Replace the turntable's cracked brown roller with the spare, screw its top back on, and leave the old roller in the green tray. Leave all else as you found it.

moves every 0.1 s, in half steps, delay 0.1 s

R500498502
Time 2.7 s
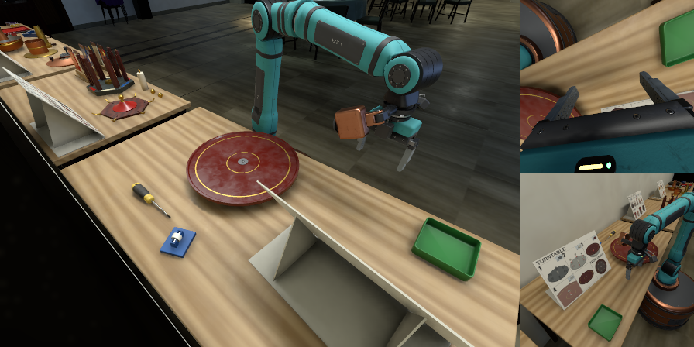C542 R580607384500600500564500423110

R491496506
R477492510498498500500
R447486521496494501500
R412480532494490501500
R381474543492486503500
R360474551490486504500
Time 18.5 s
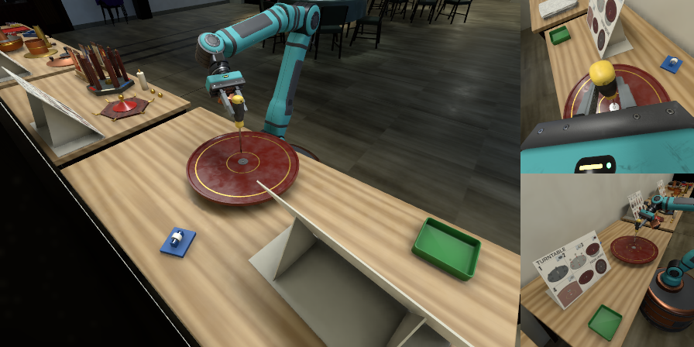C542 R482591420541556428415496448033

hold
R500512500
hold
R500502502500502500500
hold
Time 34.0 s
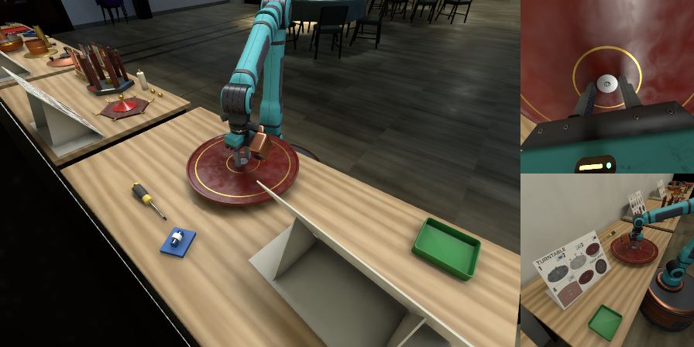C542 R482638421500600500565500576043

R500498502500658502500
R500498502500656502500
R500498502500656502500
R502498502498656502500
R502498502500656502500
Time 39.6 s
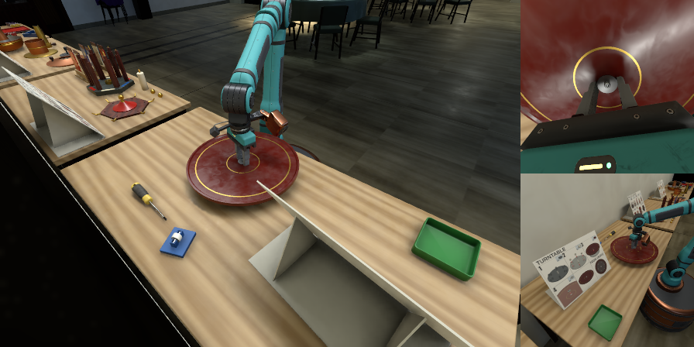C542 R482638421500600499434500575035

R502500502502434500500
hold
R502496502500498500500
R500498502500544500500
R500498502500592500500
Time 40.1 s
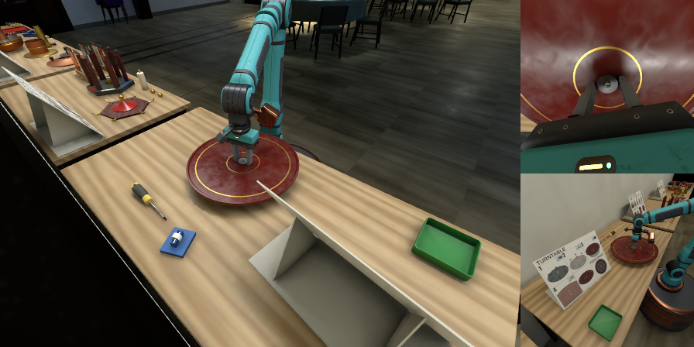C542 R482638421500600500411500546043

R500498502500630500500
R500498500500650500500
R500498502500656500500
R500498502500656500500
R500498502500656500500
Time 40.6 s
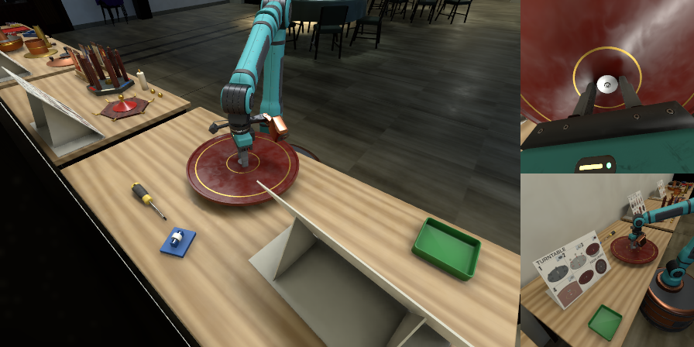C542 R482638421500600501477500597043

R502498502498656500500
R502498502498658500500
R502498502498658502500
R500498502500658500500
R500498502500656500500
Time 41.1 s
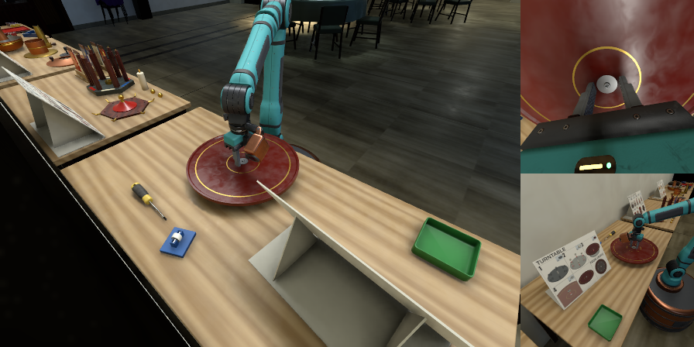C542 R482638421500600500573500569043

R500498502500656500500
R500498502500656502500
R500498502500656502500
R500498500500656502500
R502498502500656502500
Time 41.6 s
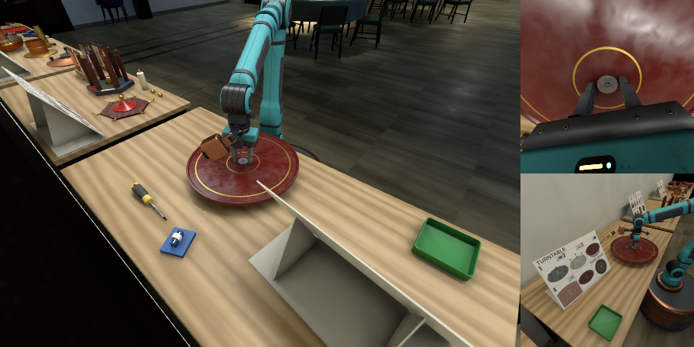C542 R482638421501600500596499472043

R502496502500658502500
R502498502500658502500
R500498502500658502500
R500498500500656500500
R500498500500656500500
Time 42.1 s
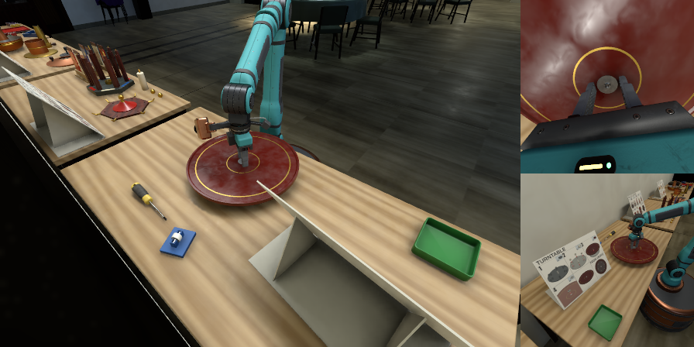C542 R482638421500600500523500403043

R500498502500656500500
R502498502502656500500
R502498502502656500500
R502498502500656500500
R500498502500658500500
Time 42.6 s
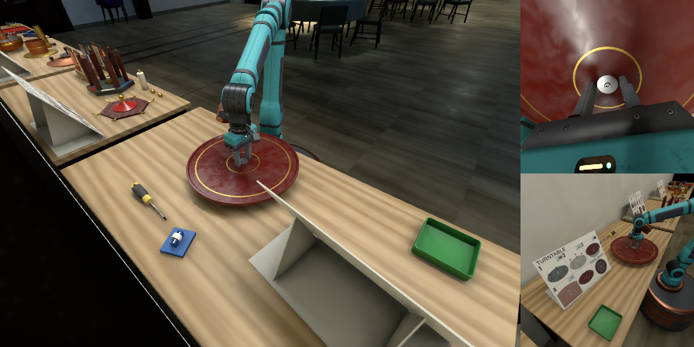C542 R482638421500600500428500431043

R500498502500650500500
R500498502500610498500
R500498500500564498500
hold
R500498502500508500487
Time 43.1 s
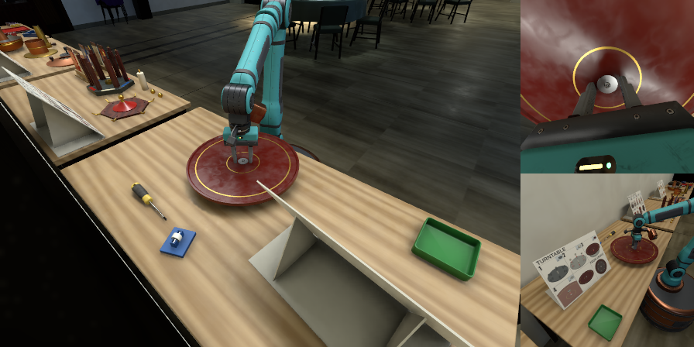C542 R482638421500600500400500502043

R500498502500502500500
hold
hold
R500498502500500500494
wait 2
R500498502500454500500
R500498502500408500500
R500498502500366500500
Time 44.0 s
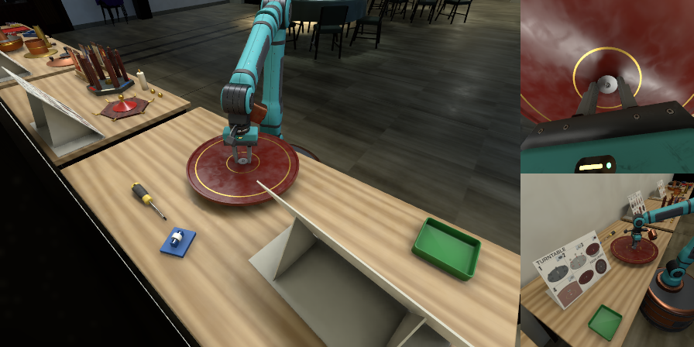C542 R482638421500600500400500501035

R500498502500350500500
R500498502500346500500
R500498502500344500500
R500498502500344502500
R500498502500344502500
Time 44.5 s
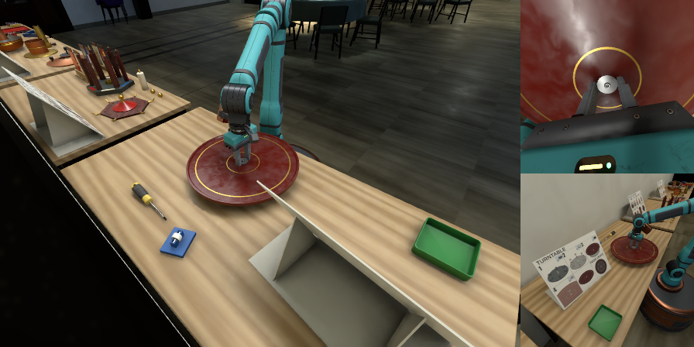C542 R482638421501600500441500420035

R500498502498342502500
R500498502498342500500
R500498502498342500500
R500498502500344500500
R500498502498344500500
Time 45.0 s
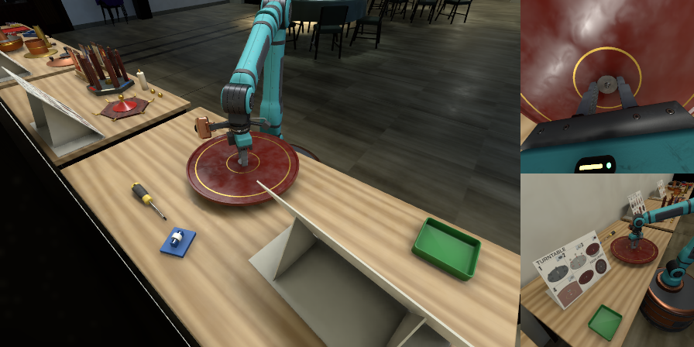C542 R482638421500600500540500408035

R500498502498344500500
R500498500498342500500
R500498500500342500500
R500498500500342498500
R500498500500344498500
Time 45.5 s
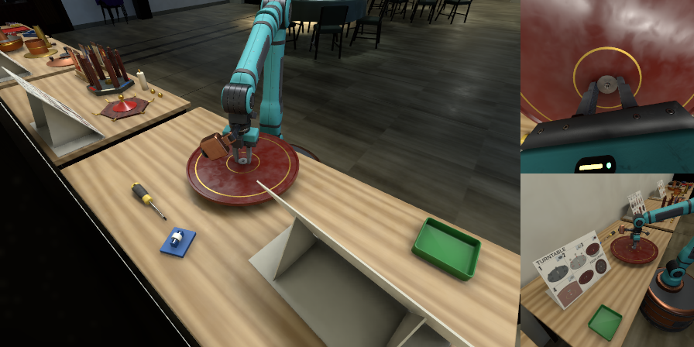C542 R482638421500600500599501489035

R502498500500344498500
R502498500500344498500
R502498502500344498500
R502498502500342498500
R502498502500342498500
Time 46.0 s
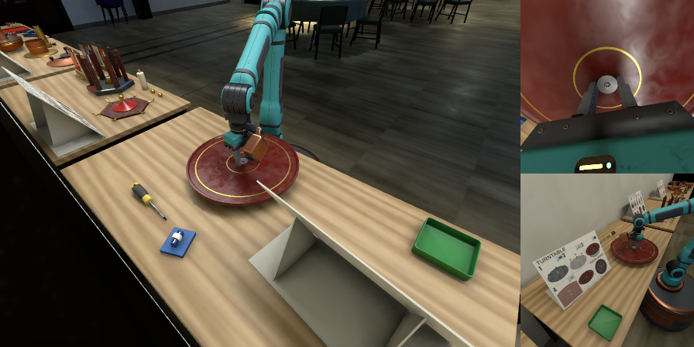C542 R481638421499600500560500580035

R502498502500342500500
R502498502502344500500
R502498502502344500500
R502498502502344500500
R502498502502350500510
